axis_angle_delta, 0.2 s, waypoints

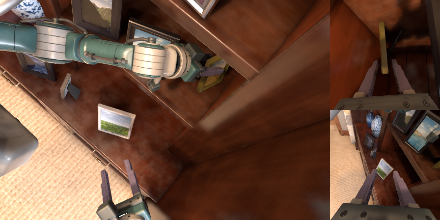R 350 -45 450, -12 75 -64, 93 32 20, 45. L 600 195 487, 79 24 -56, -41 89 -19, 37. Camera 352 -85 1048, 19 28 -94, 98 -9 17

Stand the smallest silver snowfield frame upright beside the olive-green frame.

left position: -1.6 -0.5 1.1; rotation: 0.68 -0.66 0.32 0.1
